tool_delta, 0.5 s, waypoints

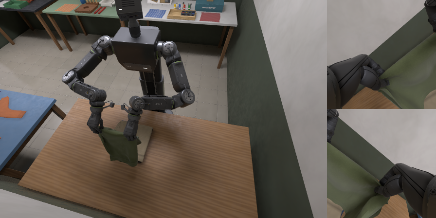R -380 735 369, 2 98 -22, -24 -21 -95, 2, tips 14 29 105, 14 44 106, 4 43 105, -10 38 102, -23 40 92. L -213 736 326, -12 98 -18, 24 21 95, 2, tips 14 -24 105, 19 -40 105, 2 -39 105, -11 -39 102, -23 -40 92. Base. Camera 1045, -3 82 57, 100 4 0

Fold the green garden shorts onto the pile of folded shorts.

R500497497500500500498t501524490i502485494m500494497r500498499l500500500 L500503497500499500498t501473490i497512494m502506497r500501500l500500500
